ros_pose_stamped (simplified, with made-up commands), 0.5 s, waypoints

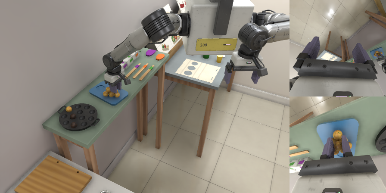R 241 -522 995, 0 0 -100, 80 -60 0, 24. L 493 -12 1230, 0 0 -100, 0 -100 0, 94. Base. Camera 1282 -386 1793, -77 1 -63, 1 100 0
right_pose: {position: {x: 0.2408, y: -0.5216, z: 0.9952}, orientation: {x: -0.894, y: -0.448, z: 0.000, w: 0.003}}
right_gripper: {position: 0.0238}
left_pose: {position: {x: 0.4932, y: -0.0121, z: 1.2302}, orientation: {x: 1.000, y: 0.001, z: 0.000, w: 0.000}}
left_gripper: {position: 0.0940}
base: {forward: 0.0000, left: 0.0000, turn_left: 0.000}

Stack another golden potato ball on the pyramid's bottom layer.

right_pose: {position: {x: 0.2408, y: -0.5215, z: 0.9891}, orientation: {x: -0.894, y: -0.448, z: 0.000, w: 0.002}}
right_gripper: {position: 0.0368}
